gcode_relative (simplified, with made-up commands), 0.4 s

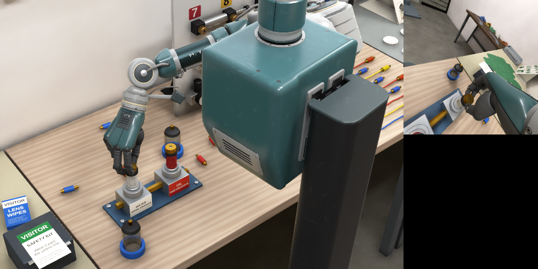R 421 39 139, -1 0 -100, -35 93 0, 17, tips 11 31 123, 24 61 126, 6 64 125, -10 43 56, -22 42 50. Base. Camera -480 708 1136, 55 -55 -63, -71 -71 1

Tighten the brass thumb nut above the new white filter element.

G91 G1 X0.0 Y0.0 Z0.0 A0.0 B0.0 C0.0 S20.6
M100 (thumb) -12.7 -22.1 7.1
M100 (index) 2.3 11.7 4.0
M100 (middle) 0.4 13.5 5.5
